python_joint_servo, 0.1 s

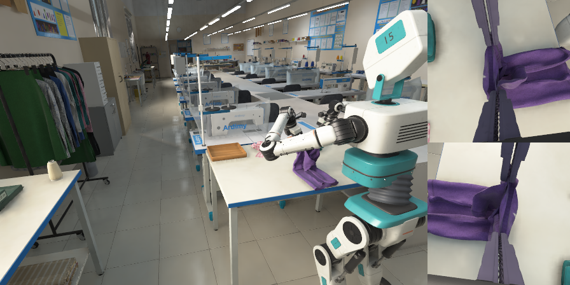R joints 83 28 -83 109 -97 78 -3, 422 -2 160, 8 29 -95, 99 -12 5, 3. L joints 55 41 -46 108 -95 95 -41, 437 119 166, -2 -42 -91, -99 12 -4, 3. Torso joints 355. Base. Camera -638 995 743, 89 -28 -37, -31 -95 -5
right.servo_j([1.449, 0.484, -1.441, 1.902, -1.686, 1.370, -0.048])
right.gripper.move(0.003)
left.servo_j([0.957, 0.713, -0.797, 1.882, -1.658, 1.659, -0.717])
left.gripper.move(0.003)
torso.move(0.355)
base.move(0.000, 0.000, 0.000)

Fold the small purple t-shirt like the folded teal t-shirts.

right.servo_j([1.446, 0.489, -1.446, 2.002, -1.709, 1.376, 0.048])
right.gripper.move(0.000)
left.servo_j([0.909, 0.775, -0.776, 2.006, -1.637, 1.642, -0.664])
left.gripper.move(0.000)
